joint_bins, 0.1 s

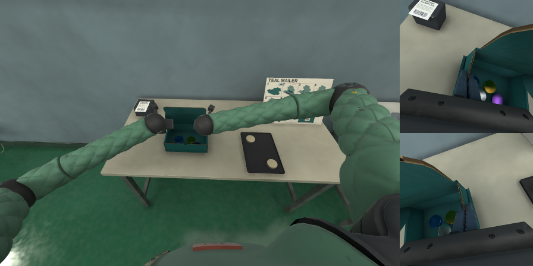R joints 74 46 -102 124 24 -86 107, 707 -172 948, 66 -19 -73, -30 -95 -3, 2. L joints 49 36 -69 115 20 -75 63, 762 38 947, 67 -15 -72, -19 -98 3, 2. Torso joints 796. Base. Head -12 48. Camera 140 -17 1553, 65 -14 -75, -21 -98 0

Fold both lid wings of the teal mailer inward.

123 125 121 127 105 121 135 1 119 130 127 129 103 138 137 0 130 128 128 128 128 128
